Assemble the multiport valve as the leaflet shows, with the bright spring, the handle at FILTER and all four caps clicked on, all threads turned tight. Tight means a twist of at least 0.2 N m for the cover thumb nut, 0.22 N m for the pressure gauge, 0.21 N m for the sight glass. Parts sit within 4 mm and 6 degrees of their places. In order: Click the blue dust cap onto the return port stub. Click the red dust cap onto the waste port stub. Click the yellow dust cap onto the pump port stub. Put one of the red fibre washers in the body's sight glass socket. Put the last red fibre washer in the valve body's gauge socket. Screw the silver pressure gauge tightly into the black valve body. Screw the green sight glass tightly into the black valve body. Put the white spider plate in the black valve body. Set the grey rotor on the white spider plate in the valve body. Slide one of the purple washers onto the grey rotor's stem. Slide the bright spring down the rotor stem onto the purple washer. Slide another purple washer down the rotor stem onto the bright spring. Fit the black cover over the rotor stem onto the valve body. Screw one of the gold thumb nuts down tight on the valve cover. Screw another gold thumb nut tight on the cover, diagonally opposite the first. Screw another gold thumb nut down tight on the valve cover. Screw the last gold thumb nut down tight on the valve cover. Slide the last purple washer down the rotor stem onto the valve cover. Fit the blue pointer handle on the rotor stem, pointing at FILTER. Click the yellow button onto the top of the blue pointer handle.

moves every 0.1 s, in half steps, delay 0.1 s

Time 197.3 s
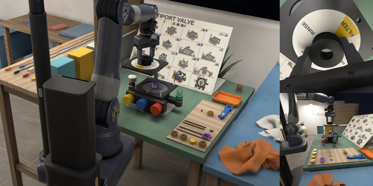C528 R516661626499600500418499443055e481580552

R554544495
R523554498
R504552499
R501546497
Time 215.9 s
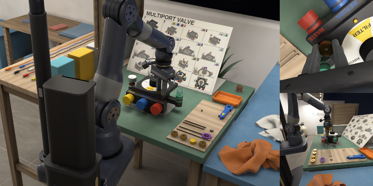C528 R531687602500600500441500581025e487580550

R499498498500548500500
R499500498500590500500
R499500498500608500500
R499498498500612500500
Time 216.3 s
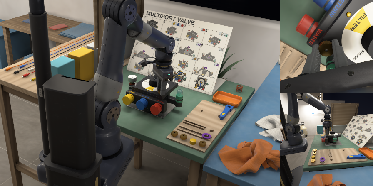C528 R531687602500600500473500596024e487580550

R499500498500612500500
R499500498500612500500
R499500498500612500500
R499500498500612500500
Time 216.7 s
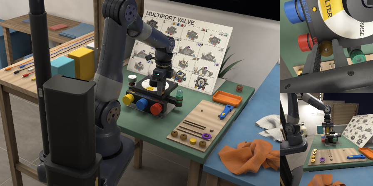C528 R531687602500600500554500584024e487580550

R499500498500612500500
R499498498500612500500
R499498498500612500500
R499500498500610500500
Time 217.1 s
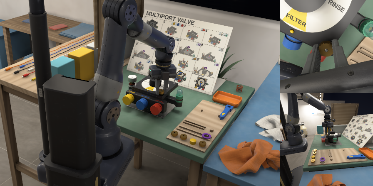C528 R531687602500600500599500515024e487580550

R499500498500612500500
R499500498500614500500
R499500498500610500500
R499498498500612500500
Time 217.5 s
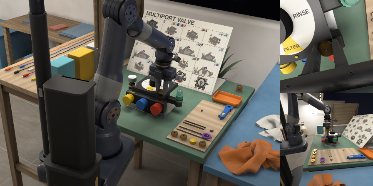C528 R531687602500600500577500437024e487580550

R499500498500612500500
R499500498500614500500
R499500498500612500500
R499500498500612500500
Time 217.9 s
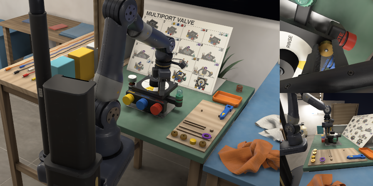C528 R531687602500600500504500400024e487580550

R499500498500612500500
R499498498500614500500
R499500498500612500500
R499500498500612500500
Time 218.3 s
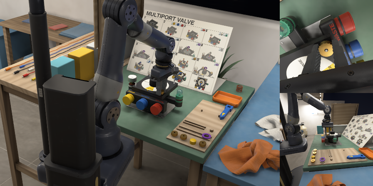C528 R531687602500600500428500431024e487580550

R499500498500612500500
R499500498500612500500
R499500498500600500500
R499498498500580500500
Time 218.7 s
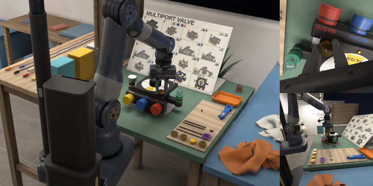C528 R531687602500600500400500507024e487580550

R499498498500546500500
hold
hold
hold
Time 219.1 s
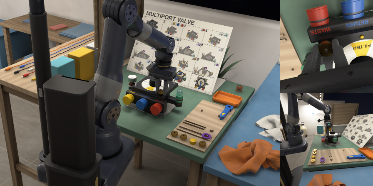C528 R531687602500600500410500544024e487580550

R499498498500500500510
R499498498500500500509
hold
R502500499
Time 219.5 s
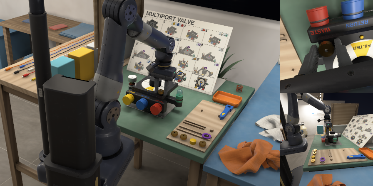C528 R531687602500600500411500545033e487580550

R502500499500474500500
R500500500500428500500
R500500500500398500500
R500500500500390500500
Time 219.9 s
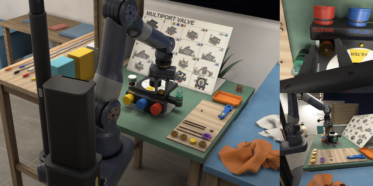C528 R531687602500600500401500512033e487580550

R500498500500388500500
R500498500500388500500
R500500500500388500500
R499500498500388500500
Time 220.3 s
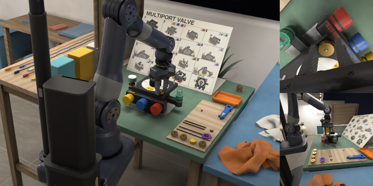C528 R531687602500600500425500434033e487580550

R499500498500386500500
R502498499500388500500
R502500499500388500500
R499500498500388500500
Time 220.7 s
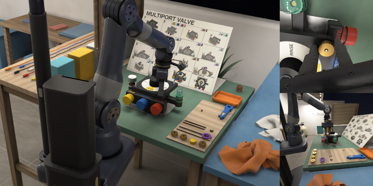C528 R531687602500600500501500400033e487580550

R499500498500388500500
R500498500500388500500
R500500500500388500500
R500500500500388500500
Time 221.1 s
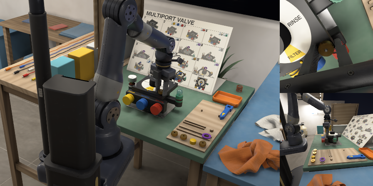C528 R531687602500600500575500434033e487580550

R499500498499390498500
R499498498499390498500
R500498500500388500500
R502500499498386501500
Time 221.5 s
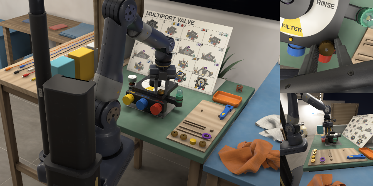C528 R531687602500600500599499512033e487580550

R502500499500386500500
R500500500500388500500
R499500498500388500500
R499500498500388500500
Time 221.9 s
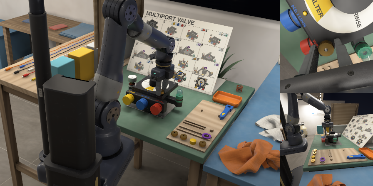C528 R531687602500600500556500583033e487580550

R499498498500390500500
R500498500500388500500
R500500500500396500500
R500500500500410500500
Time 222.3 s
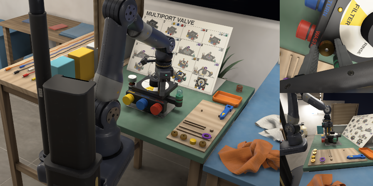C528 R531687602500600500476500597033e487580550

R500500500500436500467
R500500500500470500500
hold
hold
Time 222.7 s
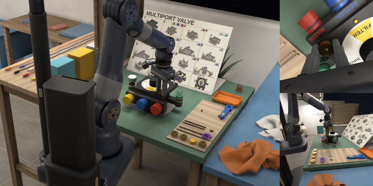C528 R531687602500600500441500581026e487580550

R499498498502526499500
R499498498502570499500
R499500498500602500500
R499498498500612500500
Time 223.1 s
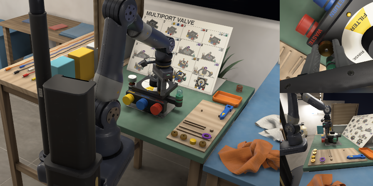C528 R531687602500600500472500596026e487580550

R499498498500612500500
R499498498500612500500
R499500498500612500500
R499500498500614500500
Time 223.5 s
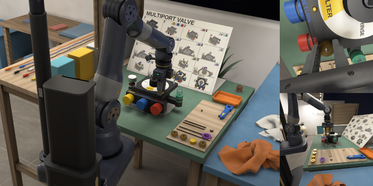C528 R531687602500600500554500584026e487580550

R499500498500612500500
R499498498502612499500
R499498498502610499500
R499498498500610500500
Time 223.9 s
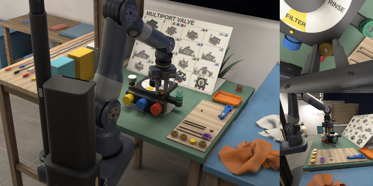C528 R531687602500600500599500516026e487580550

R499500498500614500500
R499500498500614500500
R499500498500610500500
R499498498500612500500
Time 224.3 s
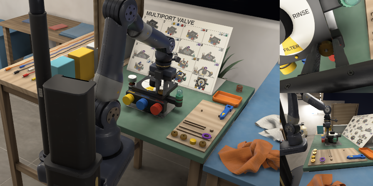C528 R531687602500600500577500437026e487580550

R499498498500612500500
R499500498500612500500
R499500498500614500500
R499500498500614500500
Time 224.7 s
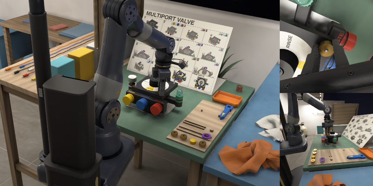C528 R531687602500600500504500400026e487580550

R499500498500612500500
R499498498500612500500
R499498498500614500500
R499500498500612500500
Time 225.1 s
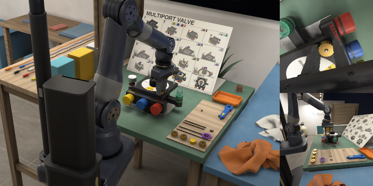C528 R531687602500600500428500431026e487580550

R499500498500612500500
R499500498500614500500
R499500498500606500500
R499498498500592500500
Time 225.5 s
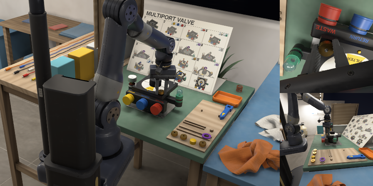C528 R531687602500600500400500508026e487580550

R499498498500562500500
R499498498500530500500
hold
hold
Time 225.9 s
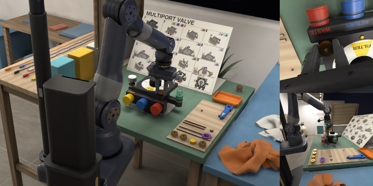C528 R531687602500600500411500545026e487580550

R499498498500498500510
R499498498500498500507
hold
R502500499
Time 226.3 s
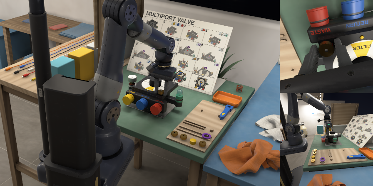C528 R531687602500600500410500544033e487580550

R502500499500492500500
R500500500500454500500
R500500500500412500500
R500500500500392500500
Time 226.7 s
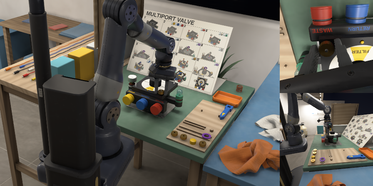C528 R531687602500600500402500522033e487580550

R500498500500388500500
R500498500500386500500
R500500500500386500500
R499500498500390500500
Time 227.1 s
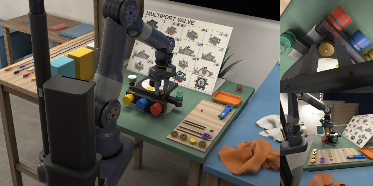C528 R531687602500600500419500441033e487580550

R499500498500388500500
R502498499500386500500
R502500499500388500500
R499500498500388500500
